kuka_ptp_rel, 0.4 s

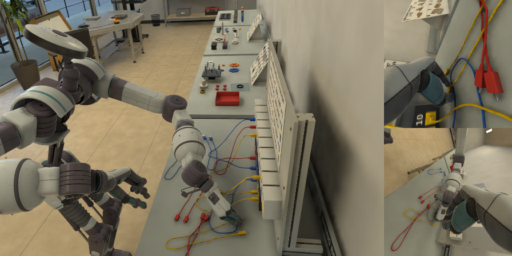R joints 90 106 -68 120 136 -46 -105, 535 -475 1143, 64 4 -76, 1 100 6, 8, tips 21 38 153, 23 79 155, 8 54 93. L joints 94 2 -94 74 21 -51 21, 831 -277 870, 60 24 -77, -43 90 -6, 9, tips 21 -37 153, 23 -79 155, 9 -54 93. Torso joints 482. Base. Camera 837 -1181 1830, -15 85 -50, 99 14 -6

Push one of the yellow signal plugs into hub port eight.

R: GRIP(8.6)
L: GRIP(0.3)
L: SET_thumb({thumb_x 0.3, thumb_y -5.4, thumb_z -0.1})
L: SET_index({index_x 0.3, index_y 8.1, index_z 0.2})
